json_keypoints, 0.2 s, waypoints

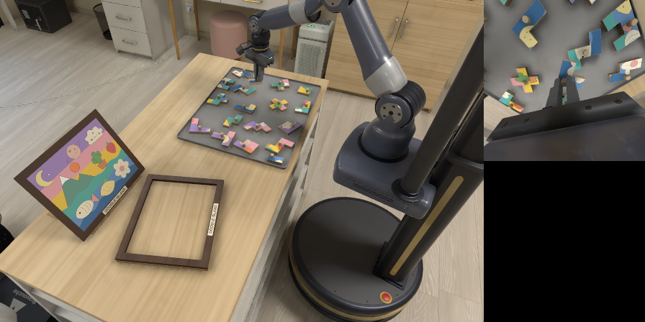R 601 -87 889, 0 0 -100, 98 -22 0, 11. Base. Camera 3 943 1645, 38 -58 -72, -84 -55 0
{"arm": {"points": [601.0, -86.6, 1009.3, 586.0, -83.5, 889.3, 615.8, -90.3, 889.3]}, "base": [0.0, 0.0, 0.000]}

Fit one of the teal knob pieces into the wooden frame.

{"arm": {"points": [570.7, 26.9, 1010.0, 560.3, 26.2, 890.0, 580.3, 27.0, 889.9]}, "base": [0.2, 0.0, -0.001]}
